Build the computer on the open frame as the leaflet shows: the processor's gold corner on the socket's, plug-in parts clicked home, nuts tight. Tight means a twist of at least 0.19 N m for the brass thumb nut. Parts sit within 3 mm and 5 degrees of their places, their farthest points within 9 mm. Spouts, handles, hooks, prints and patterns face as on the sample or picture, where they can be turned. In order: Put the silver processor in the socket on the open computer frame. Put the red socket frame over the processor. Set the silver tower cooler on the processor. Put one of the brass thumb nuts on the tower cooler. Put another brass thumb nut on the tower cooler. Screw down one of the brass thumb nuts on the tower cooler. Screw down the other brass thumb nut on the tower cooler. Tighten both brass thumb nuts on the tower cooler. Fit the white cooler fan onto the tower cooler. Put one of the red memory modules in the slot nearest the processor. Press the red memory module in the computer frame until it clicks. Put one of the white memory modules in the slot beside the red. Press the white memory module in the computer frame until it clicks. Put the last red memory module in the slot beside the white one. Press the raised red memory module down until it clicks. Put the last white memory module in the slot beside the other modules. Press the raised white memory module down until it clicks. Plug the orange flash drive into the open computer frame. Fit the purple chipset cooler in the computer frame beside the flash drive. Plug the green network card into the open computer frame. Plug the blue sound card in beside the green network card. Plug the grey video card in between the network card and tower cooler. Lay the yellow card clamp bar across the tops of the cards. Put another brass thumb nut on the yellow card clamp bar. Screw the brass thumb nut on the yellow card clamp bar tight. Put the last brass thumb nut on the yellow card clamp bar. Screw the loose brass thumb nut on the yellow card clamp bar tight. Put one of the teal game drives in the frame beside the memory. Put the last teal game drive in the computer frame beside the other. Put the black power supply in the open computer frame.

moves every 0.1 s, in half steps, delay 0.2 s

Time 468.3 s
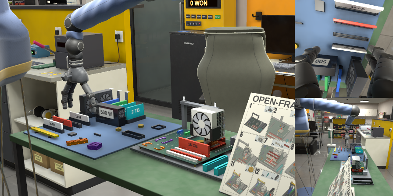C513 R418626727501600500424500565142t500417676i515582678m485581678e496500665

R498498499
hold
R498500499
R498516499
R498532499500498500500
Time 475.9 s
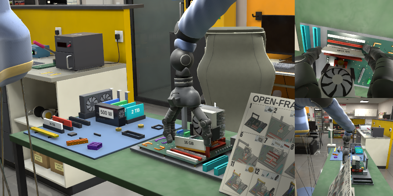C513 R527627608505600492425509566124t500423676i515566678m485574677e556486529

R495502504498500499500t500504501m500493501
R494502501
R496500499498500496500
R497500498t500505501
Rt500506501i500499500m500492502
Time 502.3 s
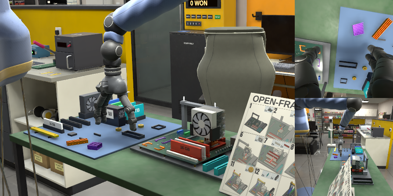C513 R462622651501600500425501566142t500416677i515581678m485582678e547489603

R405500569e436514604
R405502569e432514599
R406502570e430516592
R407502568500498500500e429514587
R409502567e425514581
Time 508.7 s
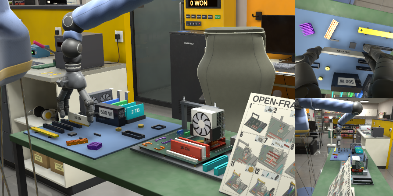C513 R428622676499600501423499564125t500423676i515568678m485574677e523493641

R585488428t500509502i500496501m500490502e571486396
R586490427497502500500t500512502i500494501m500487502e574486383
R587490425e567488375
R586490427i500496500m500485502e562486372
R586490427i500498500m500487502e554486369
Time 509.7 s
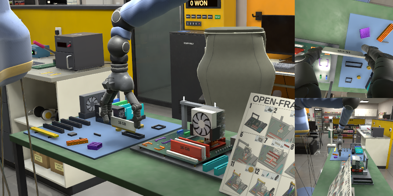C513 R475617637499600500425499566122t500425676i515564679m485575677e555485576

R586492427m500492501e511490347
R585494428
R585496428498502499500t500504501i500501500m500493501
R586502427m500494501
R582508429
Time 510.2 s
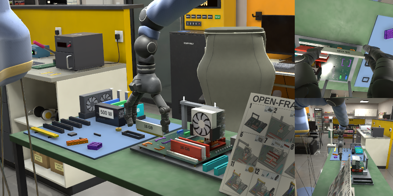C513 R498616618498600500425499566125t500423676i515567678m485574677e557483538

R575516436500500500500t500507501i500499500m500491501
R560524449t500510502i500496501m500489502
R539532467t500511502i500495501m500488502
R519528484t500510502
R506512495i500499500m500488502
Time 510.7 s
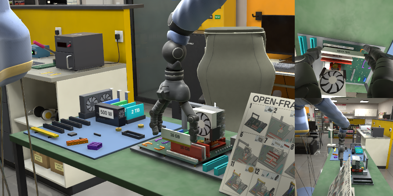C513 R517621602498600499425499566123t500424676i515565679m485574677e553484514

Rt500508501
Rt500507501m500489502
Rt500505501i500502500m500490502
Rt500504500i500503499m500491501
Rt500503500
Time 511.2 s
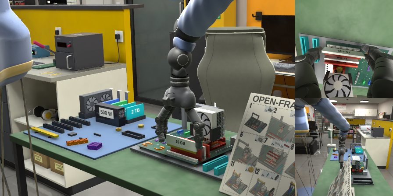C513 R519624600498600499425499566122t500425677i515563679m485575677e552484513

R496496502i500502499
Ri500502500m500493501
Rt500504501
hold
hold
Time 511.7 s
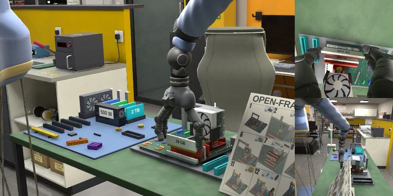C513 R519624601498600499425499566125t500423676i515567678m485574677e552484514

R494504501493500492500t500507501i500498500m500491501
R492512501488500486500t500510502i500496501m500489502
R492512504491500488500
R494508501i500498500
R497506498i500499500
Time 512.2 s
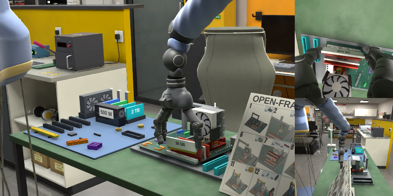C513 R518626601504600494425507566123t500424676i515565679m485574677e554485521

R498504499t500509502i500498500m500486502
R500504500t500508501i500499500m500488501
R499504502t500506501i500501500m500489501
R496504502t500505500i500503499m500490501
R493502502498500499500t500504500m500491501
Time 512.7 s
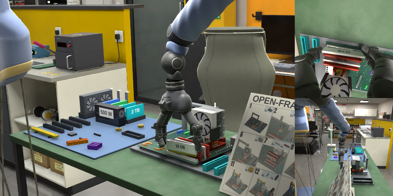C513 R519628601505600494426508566122t500425677i515563679m485575677e555486525

R493502500t500504501i500503500
R493502500498500496500m500493501
Rt500505501i500502500m500494501
hold
hold
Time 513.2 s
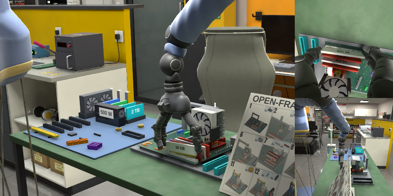C513 R518629602506599492426510566125t500422676i515567679m485573677e555486527

Rt500505501m500495501
Rt500502500m500498500
Rt500499500m500501500
Rt500498500i500502500m500502500
Rt500497500i500504500m500503500
Rt500496500i500505500m500504500
Rt500495501i500510500m500507501
Rt500498501i500509500m500505501
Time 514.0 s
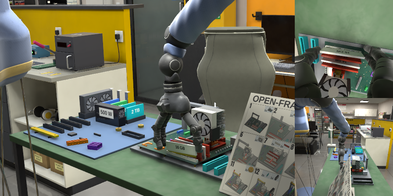C513 R518629602507599492426510566133t500418675i515571679m485576677e556486528

Rt500501501m500502501
hold
Rt500502500m500499500
R498492499
R497486500
R496478499
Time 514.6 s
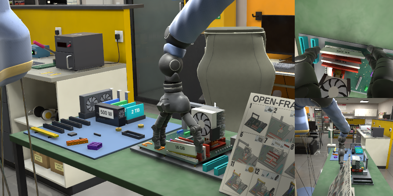C513 R518629602507599492426510566140t500418676i515580679m485581678e555486528

R496474499
R494466501
R495464504
R496474502
hold
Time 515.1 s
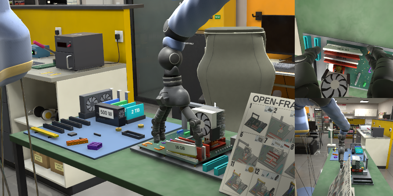C513 R518622602507599492426510566139t500418676i515580679m485581678e555485525

hold
Rt500504500i500497499m500495500
Rt500512500i500489499m500488500
R497496498i500489500m500488500
Rt500508500i500488500m500488500
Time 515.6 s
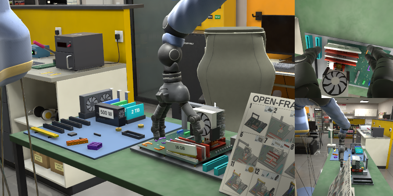C513 R518621602507599492426510566129t500423677i515575678m485575678e555485525

Rt500505500i500494500m500495500
Rt500505500i500495500m500496500
Rt500497500i500497500m500496500
Rt500509501i500487500m500487500
Rt500503500i500499500m500499500
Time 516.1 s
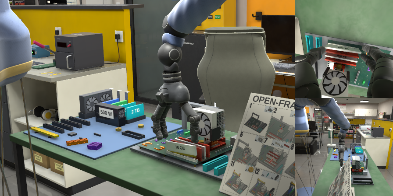C513 R518621602507599492426510566108t500433677i515564678m485564678e555485525

Rt500514500i500493500m500493500
Rt500499499i500506500m500506500
hold
Rt500494500
Rm500502500
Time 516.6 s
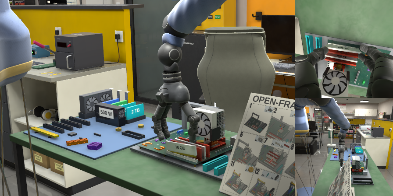C513 R518621602507599492426510566100t500438677i515561678m485561678e555485525

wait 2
R498502496
R499508494502500501500
R501510496
R500510497
R498508499502500501500
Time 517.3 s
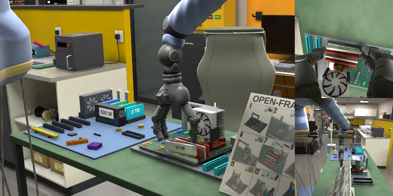C513 R518623602506600493426510566105t500435677i515563678m485563678e555485524

R497508498503500502500
R499510494504500505500
R500512493507500508500
R502514491507500508500
R500516493507500508500t500502500
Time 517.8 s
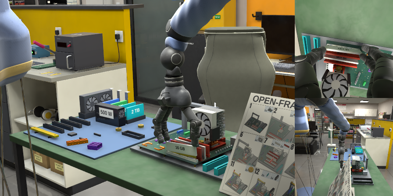C513 R518624602504600495425507566105t500434677i515563678m485562678e554485522

R501518496m500501501
R500522497
R498526499
R498528496
R496528495t500504501m500503502
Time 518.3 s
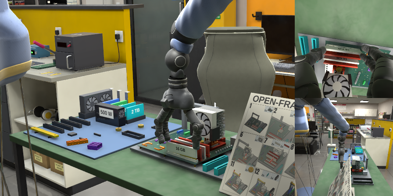C513 R519625601500600499425500566106t500434676i515563678m485562677e553484516

R495524496
R497518498m500503503
R497512498494500498500t500505501
R497508498m500504503
R496504499t500505501
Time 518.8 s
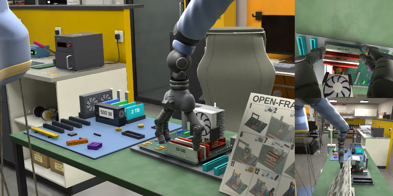C513 R519626601499600502425498566106t500434676i515563678m485562677e552484512

hold
hold
hold
R496506499t500501500m500505500
Rm500506500
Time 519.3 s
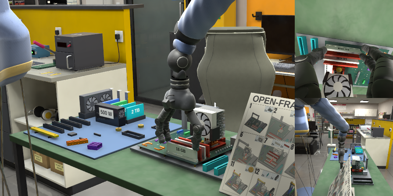C513 R519625601498600502425498567102t500437677i515563678m485561679e552484512

R496500499
R494492498t500499500m500507499
R486478505m500502499
R475466511t500498500m500498499
R448474526498504499500m500497500
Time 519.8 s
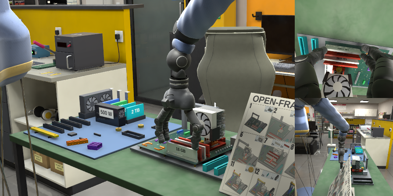C513 R518624601499600500425499567105t500437677i515563678m485567679e553484514

R423488540498508499500t500504500i500496500m500497500e519504579
R412498549500510500500t500511500i500488500m500490500e518504600
R409500552500512500500i500488500m500489500
R406500550500514500500t500507500i500488500m500488500
R404500549500514500500t500504500i500488493m500488498
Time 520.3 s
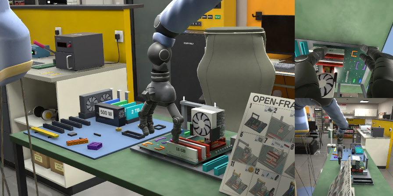C513 R500621612500600500430500572088t500445677i515554678m485557678e556485535

R406502550500514500500t500503500i500488489m500488493e502514623
R408504551500514500500t500506497i500487484m500488488e496514626
R408506551502514501500t500511489i500489488m500488484e485516625
R410508551502514501500t500512485i500490493m500489489e480520619
R414514553500516500500t500512485i500492498m500490494e477524619
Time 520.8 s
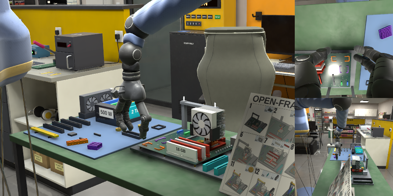C513 R476622626500600500440500580058t500454673i515533662m485537666e556490571

R414522556500516500500t500509491m500492498e467530622
R419526557500514500500t500506496e463534612
R419530557502514501500t500505499i500499500e456536604
R417530556502514501500t500496503i500498499e451536600
R417526556503514500500t500506497i500493497m500493497e447532600
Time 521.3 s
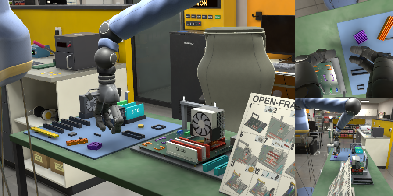C513 R455629641500600500452500588034t500469658i515526660m485526660e545498605

R414522553500512500500t500503499i500498500m500498500
R415520552500512500500t500510496i500496498m500495498
R421518546502510501500t500501502i500504502m500504502
R429516539503508500500e449526562
R444512533503506500500t500498502e458514551
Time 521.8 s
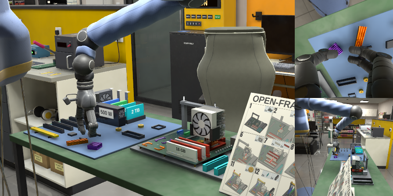C513 R434636655500600500462500593023t500475657i515522658m485522658e529506631

R457508525500504500500t500499500e470512535
R476504512i500501500
R490500503
hold
hold
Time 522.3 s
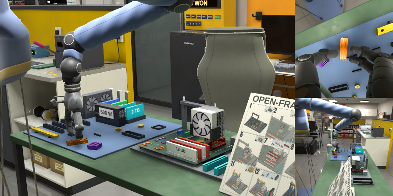C513 R425638661500600500465500594029t500473658i515525660m485525660e521509640

hold
R498508499
R502516501
R502518501
R499514502
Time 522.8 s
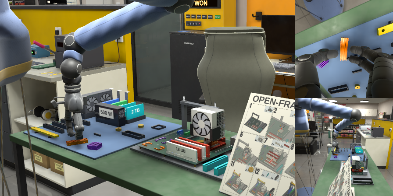C513 R425640661500600500465500594030t500473658i515526660m485526660e521511640

R497508500
R497504498
R497500498
hold
Rt500504500i500496500m500496500
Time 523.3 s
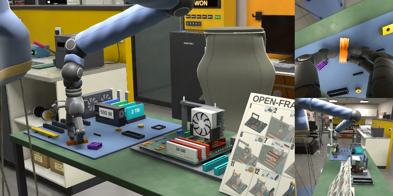C513 R425643661500600500465500594030t500473658i515526660m485525660e521512639

Rt500505500i500495500m500495500
Ri500495500m500495500
Rt500503500i500495500m500495500
Rt500502500i500495500m500495500
Rt500503500i500495500m500495500
Rt500503500i500495500m500495500
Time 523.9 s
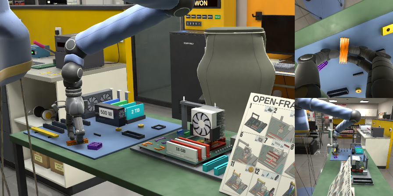C513 R425643661500600500465500594019t500478658i515520660m485520660e521512639

Rt500499500i500499500m500499500
Rt500504497i500496497m500496497
Rt500508495i500493496m500493496
Ri500494497m500494497
R498494499t500509496i500493497m500493497
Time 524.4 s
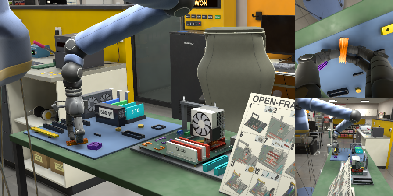C513 R425642661500600500465500594015t500479659i515516660m485516660e521512639

R498490499t500510495i500492497m500492497
R498486499t500511494i500492496m500492496
R497482500i500491496m500491496
R497476500
R498474499t500512493i500490495m500490495
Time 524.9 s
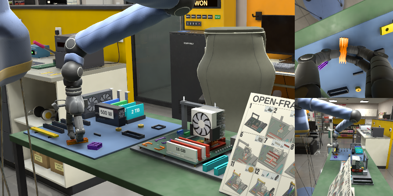C513 R425641661500600500465500594014t500479659i515516660m485516660e521511639

R498482499
Rt500513493
hold
Rt500514492i500489495m500489495
R497492498
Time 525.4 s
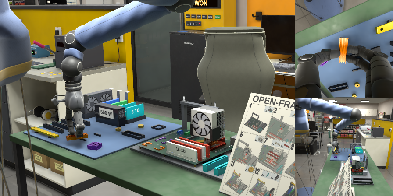C513 R425637661500600500465500594014t500479659i515516660m485516660e521509639

R505470494500488500500e512472494
R517444490500474500500
R539426481501458498500
R563424469500446500500
R581430460498436499500e573432414
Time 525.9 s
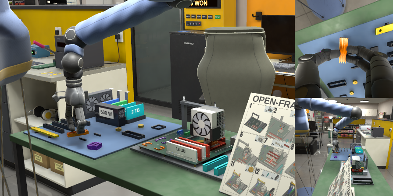C513 R428630660500600500454500589014t500479659i515516661m485516661e526501637

R590442455498430499500e573436400
R593460454500426497500
R593474454500424497500
R590488455498428496500
R589498456500428497500e550482378
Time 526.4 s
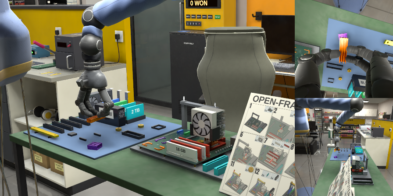C513 R448616650500600501415500552014t500479659i515516661m485516661e541488617

R585508458500430497500e543490380
R584514463500434497500e537496383
R585518466500436497500e531500384
R588524468501436498500e525498382
R590534469501436498500
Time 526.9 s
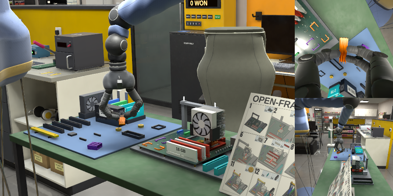C513 R474617638501600501401502485014t500479659i515516661m485516661e554485581

R580544472501442498500
R567554477501450498500
R541554485501464498500
R520548493501474498500
R504528498
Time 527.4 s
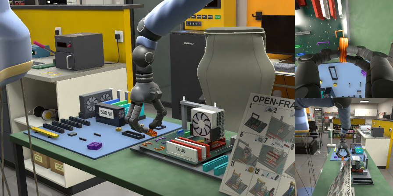C513 R494627632501600502419502441014t500479659i515516661m485516661e557486562

R498508499501496498500
hold
Rt500515491i500489494m500489494
hold
R497502500t500516490i500488493m500487493
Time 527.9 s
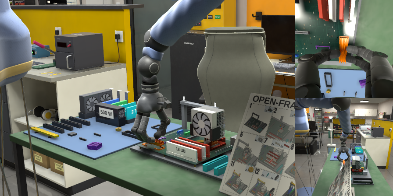C513 R497634631501600503426503432014t500479659i515516661m485516661e557489561

R496506502
R494508501
R496506499502500501500
R498504499e498512486
R498502499e499514484
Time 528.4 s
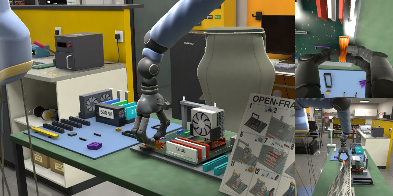C513 R497636631501600503426503432014t500479659i515516661m485516661e557490562

R497504498e500510490
Re499506494
R497506498
R498508499
R498512499
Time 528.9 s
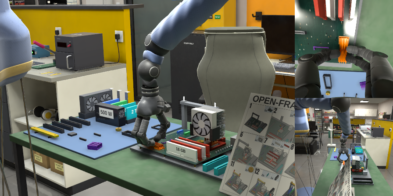C513 R497637631501600503426503432014t500479659i515516661m485516661e556492561

R498516499
R497518498
R498524499
R498528499
R500530497
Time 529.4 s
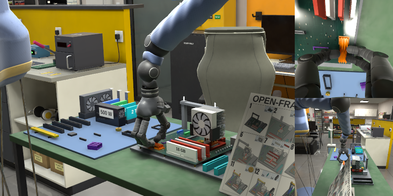C513 R497638631501600503426503432015t500479658i515516659m485516660e556493561

hold
hold
R500518497
R498506496
R498496496
